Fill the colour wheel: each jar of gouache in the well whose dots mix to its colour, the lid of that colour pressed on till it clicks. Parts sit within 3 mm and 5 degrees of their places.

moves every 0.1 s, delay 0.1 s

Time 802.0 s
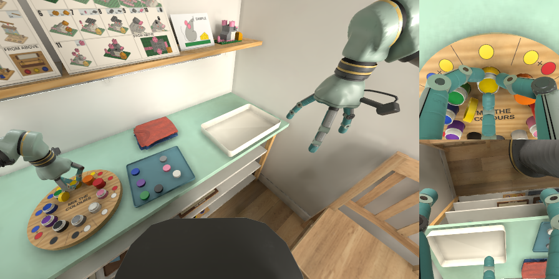C544 R574567330499600500400499499142t500418647i571541647m429541647e623533288 L355638329499600500549500587023t500519643i521496643m484490643e356564261

hold
hold
hold
hold
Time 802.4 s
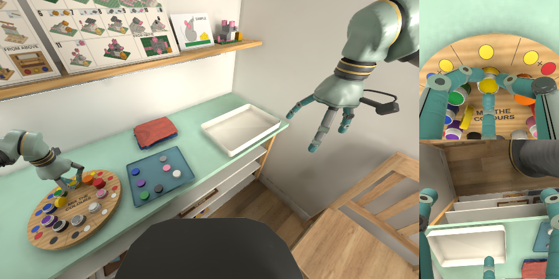C544 R574567330500600500400500499142t500418647i571541647m429541647e622533288 L355638329499600500549501587023t500519643i521496643m484490643e356564261

hold
hold
L498521497
L498523497
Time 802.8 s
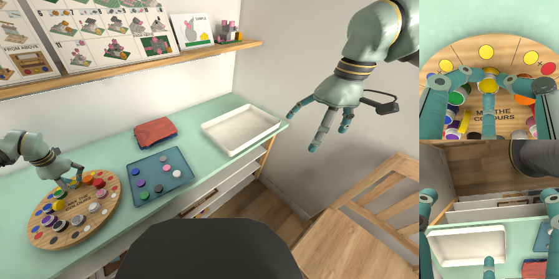C544 R574567330500600500400500499142t500418647i571541647m429541647e622533288 L355638329499600500549501587023t500519643i521496643m484490643e356564261

hold
hold
hold
hold
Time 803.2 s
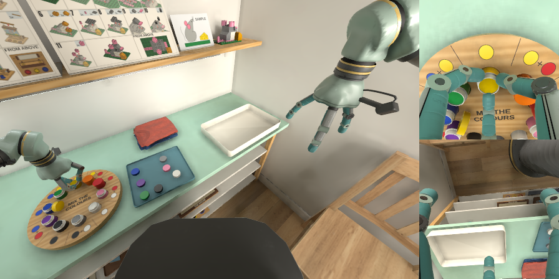C544 R573567330499600500400499499142t500418647i571541647m429541647e622533289 L355639330499600500549500587023t500519643i521496643m484490642e356564262

L499511497
L500501498i455518459m541524461
L500499498t500475485i463514473m532519475
L500499499t500499499i487500495m507505496
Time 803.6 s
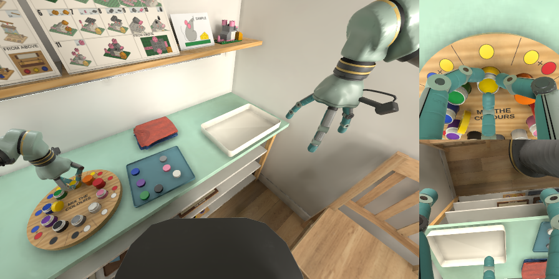C544 R574567330500600500400500499142t500418647i571541647m429541647e623533288 L356638329499600499549501587022t500518643i521496644m484489643e357563261

L501500498t500518504i509488503m487494503
Lt500521504i513485503m483492503
Lt500520503i517485503m481489503
Lt500508501i509492501m490494501
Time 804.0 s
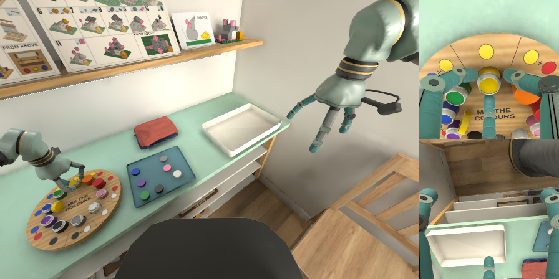C544 R574567329500600500400500499142t500418647i571541647m429541647e624533287 L357638328500600499550501587048t500534646i528485646m473484646e357563260

Lt500501500i502498500m498498500
L500497499t500498500m502501500
L501493499m502501500
L501486499
L501479499
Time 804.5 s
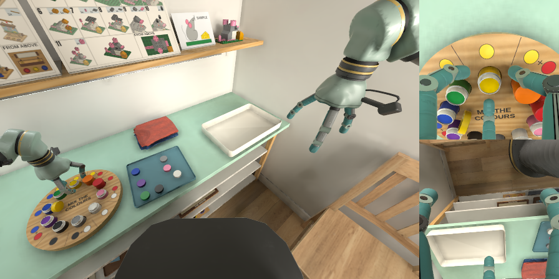C544 R574567329500600500400500499142t500418647i571541647m429541647e624533286 L357638328500600500550500587059t500538646i533481646m468481647e357563259

L500474499500501500500t500498500i498501500m502501500
L501477500497507500500t500492498i490506497m510506497
L502483499493513500500t500498500i498501500m502501500
L503489497490519500500t500491498i488507497m512507497
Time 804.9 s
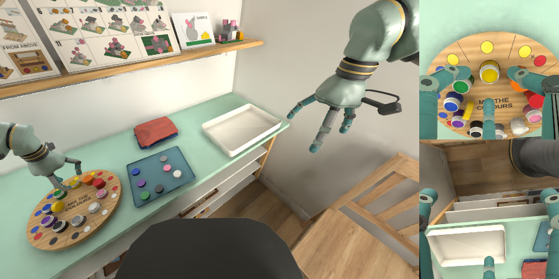C544 R574567329500600500400500499142t500418647i571541647m429541647e624533287 L357630328500600500551500586053t500535646i530483646m470483646e357561258

L504490493490520501500t500503501i503498501m496498501
L506491488490521501500i504498501
L509493484490520501500
L510495480490521500500
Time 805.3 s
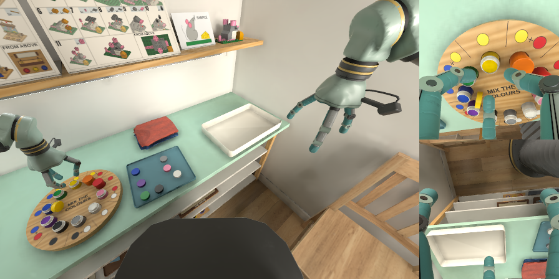C544 R574567329500600500400500499142t500418647i571541647m429541647e624533286 L358627326498599488569510571047t500533646i527484646m473484646e358559262

L511498478489520501500
L511499479490521501500
L511500480489520501500
L510499483490520500500
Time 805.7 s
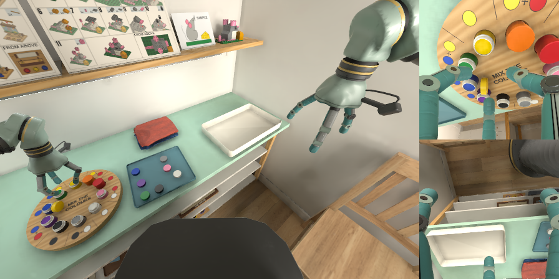C544 R574567329500600500400500499142t500418647i571541647m429541647e624533287 L361626319492597477584518550054t500535646i530483646m470483646e358558263

L508499484489520500500
L507499486490520500500
L506500488490521501500
L506500491490520501500
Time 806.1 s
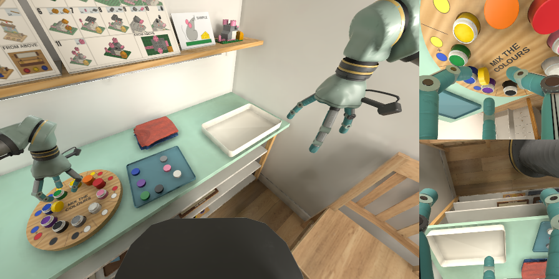C544 R574567329500600500400500499142t500418647i571541647m429541647e624533286 L363626313485594468594523525054t500535646i530483646m470482646e358557264

L505499494490519501500
L503498496493513500500
hold
L501499498
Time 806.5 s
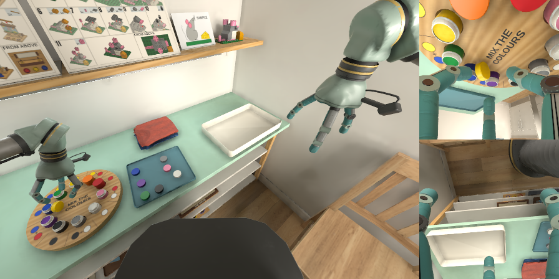C544 R574567329500600500400500499142t500418647i571541647m429541647e624533286 L365627311476589462597526501054t500535646i530483646m470482646e360557267

hold
L501499499500500500500
L500500499
L499506495502499500500
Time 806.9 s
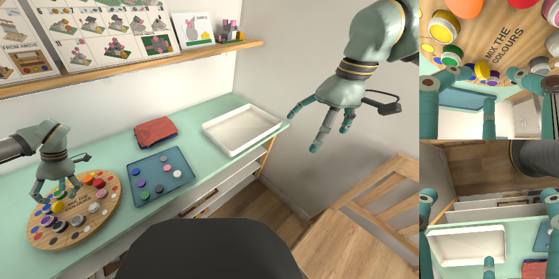C544 R574567329500600500400500499142t500418647i571541647m429541647e624533287 L365627311476589462597525499054t500535646i530483646m470482646e360557267

L497513491504497501500
L495519488
L494521489
L495519491
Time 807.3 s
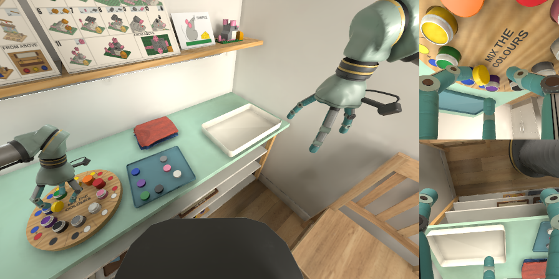C544 R574567329500600500400500499142t500418647i571541647m429541647e624533286 L363631308476590464596526502054t500535646i530483646m470482646e359558264

L496515493
L498511495
L498507495
hold
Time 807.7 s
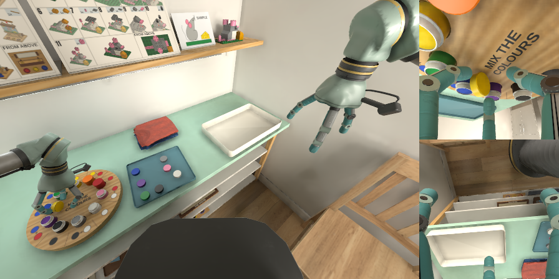C544 R574567329500600500400500499142t500418647i571541647m429541647e624533286 L362637306476590464596526502054t500535646i530483646m470482646e358560263

L500500498
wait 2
L500499499
Lt500496500i497502500m503502500
Lt500488500i490505500m510506500
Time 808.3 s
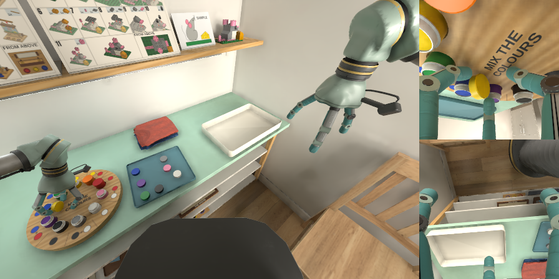C544 R574567329500600500400500499142t500418647i571541647m429541647e624533287 L362638306477590464597526503054t500535646i530483646m470483646e358561263

Lt500497500i490505500
Lt500504500i490506500m510506500
L501499499t500499499i499501499m502500499
Lt500492498i495502497m506502497
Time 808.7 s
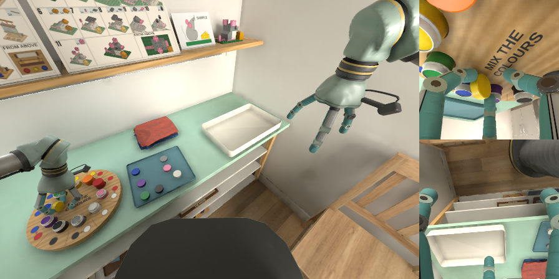C544 R574567329500600500400500499142t500418647i571541647m429541647e624533287 L362638306476590464596526503041t500532647i524487647m476487648e358561262

Lt500487497i491504495m510504495
Lt500490497i488505495m512506495
Li489505496
hold
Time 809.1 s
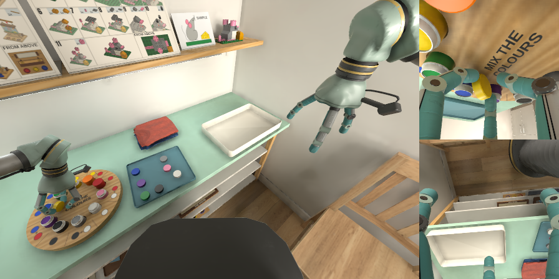C544 R574567329500600500400500499142t500418647i571541647m429541647e624533287 L362638306476590464596526503031t500519643i523489645m476490646e358561263

hold
hold
hold
hold
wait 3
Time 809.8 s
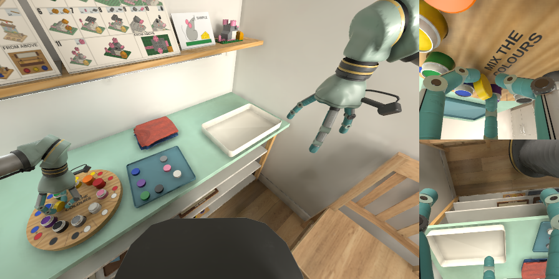C544 R574567329500600500400500499142t500418647i571541647m429541647e624533287 L362638306476590464596526503029t500518643i523491645m476490646e358561263

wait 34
L500495499
L500491499
L500482499
L501476499501499499500
L500476498504497494500
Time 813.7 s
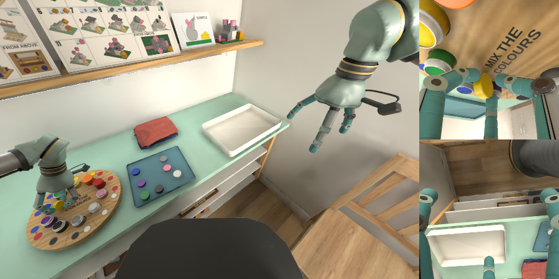C544 R574567329500600500400500499142t500418647i571541647m429541647e624533286 L362636306476590464596526502029t500518643i523491645m476491646e358560262

L500479497508493489500
L498482491511491485500
L498482485512490484500
L497486475512490483500
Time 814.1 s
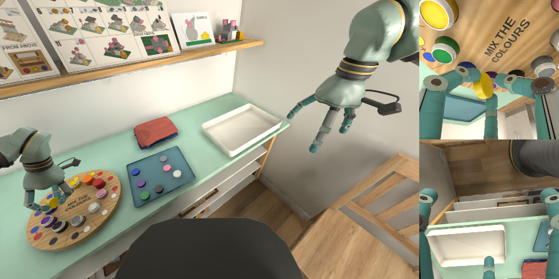C544 R574567329500600500400500499142t500418647i571541647m429541647e624533286 L362629305488595470598516510029t500518643i523491645m476491646e356557255

L498491468511490483500
L497496464511490483500
L498498463511490484500
L497499463512490484500
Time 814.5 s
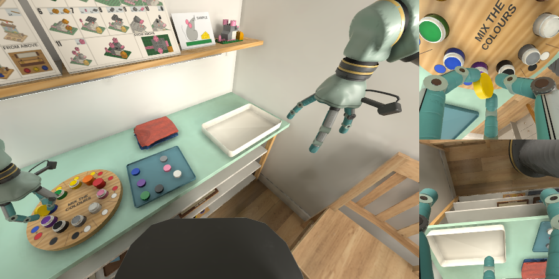C544 R574567329500600500400500499142t500418647i571541647m429541647e624533287 L361626296511598483597493522029t500518643i523491645m476491646e353555236

L498499463512490484500e505498444
Re499501501 L498499463512490483500e508502446
L499499463512490483500
L498499463512490483500
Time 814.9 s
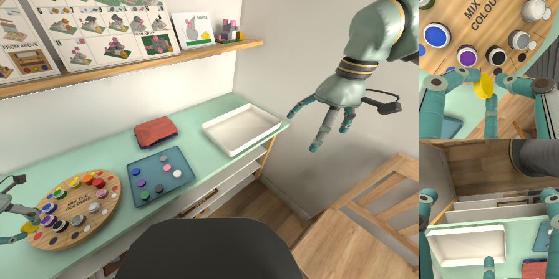C544 R574567329500600500400500499142t500418647i571541647m429541647e624533287 L361625284530595499591471531029t500518643i523491645m476491646e354553217

L498500463512490484500
L498500463512490484500e516510457
L499501463511490484500e517514460
L499505465511490483500
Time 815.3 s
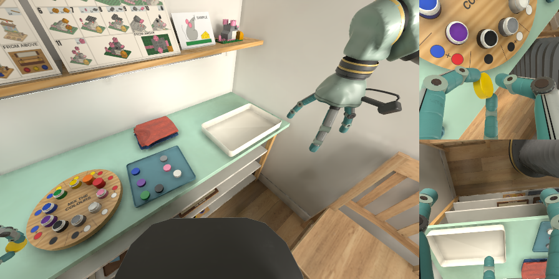C544 R574567330500600500400500499142t500418647i571541647m429541647e624533287 L360625272548586517578449536029t500518643i523491645m476491646e359555200

L499512469511490483500
L499520478512490484500
L499525487512490484500
L500525494512490484500
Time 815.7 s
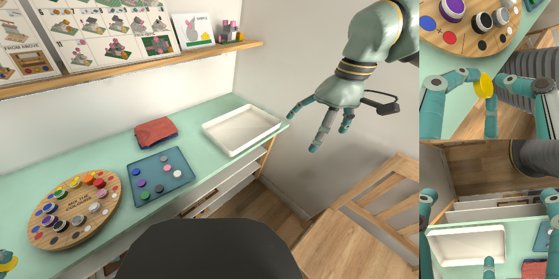C544 R574567330500600500400500499142t500418647i571541647m429541647e624534287 L360629262561571535562430536029t500518643i523491645m476491646e365562189

L500522496511491485500
L500516498507493489500
L500511498
L501506499501499499500
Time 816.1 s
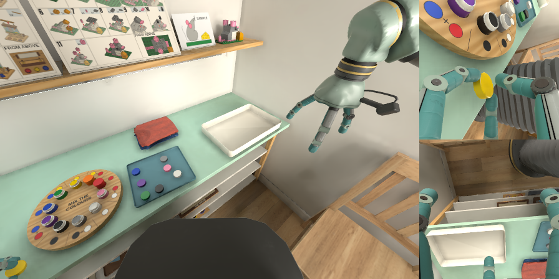C544 R574567330500600500400500499142t500418647i571541647m429541647e624534287 L360637261567554550543416532029t500518643i523491645m476491646e367573189

hold
hold
hold
hold
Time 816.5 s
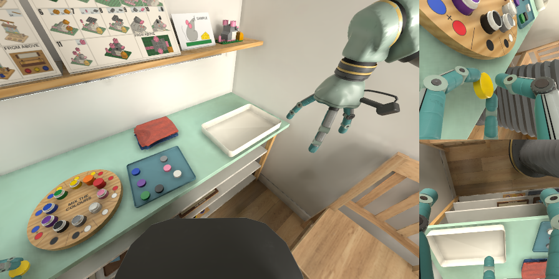C544 R574567330500600500400500499142t500418647i571541647m429541647e624534287 L360639261568553551542415532029t500518643i523491645m476491646e367574190

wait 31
L501500499
L501506499
L501513499
L500516500
L500515499t500501501i491502497m511502496
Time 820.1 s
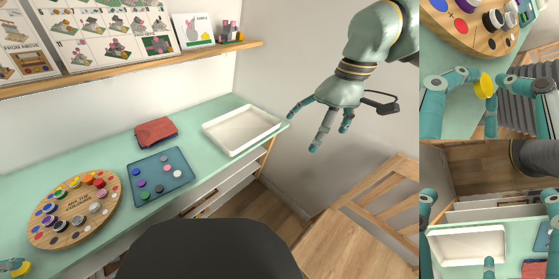C544 R574567330500600500400500499142t500418647i571541647m429541647e624534287 L360641261568553551542415532029t500518643i523491645m476491646e366575190

Lt500505502i495499499m506500498
L501502499t500513503i504494501m497495500
Lt500518503i509491502m491491501
L501497499t500515502i510490501m491491501
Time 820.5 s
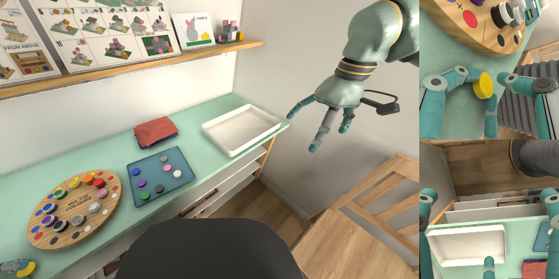C544 R574567330500600500400500499142t500418647i571541647m429541647e624534287 L360645261568553551542415532034t500523645i524490645m476490646e366578192

L501492499m493493501
L501486499
L501480499m497497500
L501477499499500501500i500500501m499500500e501488492
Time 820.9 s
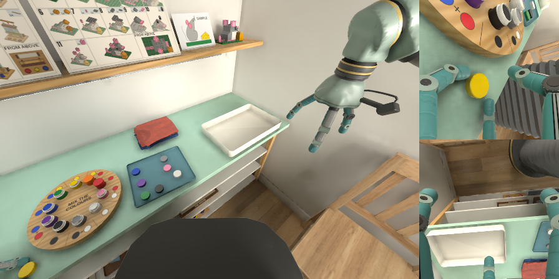C544 R574567330500600500400500499142t500418647i571541647m429541647e624534287 L360643261567553551542415532059t500538647i533481646m468481647e366576191

L501482499495500505500i499500500e502486491
L501488499491500511500m501501500
L501494499489500515500
L501496499488500516500
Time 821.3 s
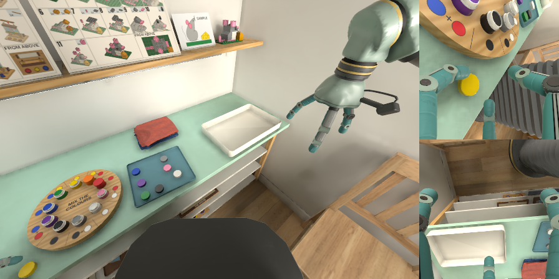C544 R574567330500600500400500499142t500418647i571541647m429541647e624534287 L360638261565559549547419536060t500538647i533481647m467481647e367572188

L501497500488500516500
L501497500487500517500
L501497500487500517500
L501497500488500517500
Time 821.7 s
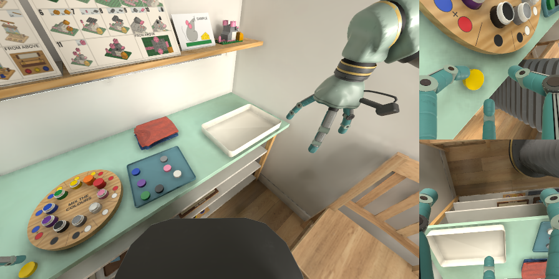C544 R574568330500600500400500499142t500418647i571541647m429541647e624534287 L360637261551577538561436547059t500538647i533481646m467481647e367563186

L501497500488500517500
L502497500488500517500t500496500i497502500m504502500e495481507
L502497500487500517500t500495500i496503500
L502498500487500516500t500495500m504502500
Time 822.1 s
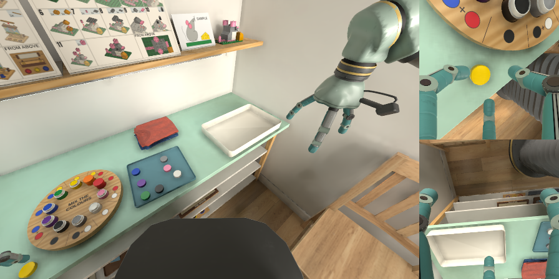C544 R574568330500600500400500499142t500418647i571541647m429541647e624534287 L359637260534591526572458555058t500537647i532481646m468481647e366555187

L501498500487500516500t500496500i496503500m504502500
L501498500488500516500i498501500
L502498500488500517500t500494498i494504498m507504498
L502498499488500516500t500498500i499501500m502501500
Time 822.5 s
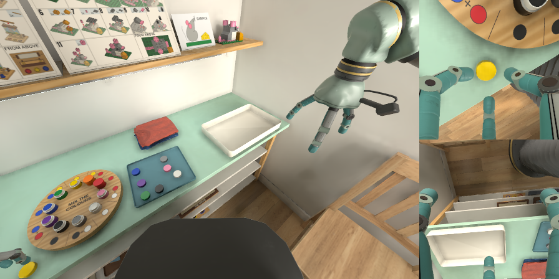C544 R574567330500600500400500499142t500418647i571541647m429541647e624534287 L359637260515598511578481559047t500531647i528484646m473484646e363549192

L502498500492500511500t500495499i494503499m506503499
L500498499496500506500t500502501i501499501m498499501
L500499499
hold
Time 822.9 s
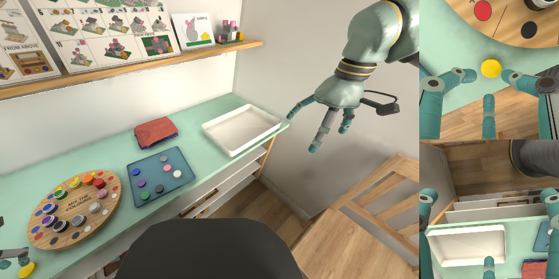C544 R574568330500600500400500499142t500418647i571541647m429541647e624534287 L359637260500600500580500560038t500527646i524486646m477486646e360546197

hold
L503504502
L504509505
L504515504e495509511
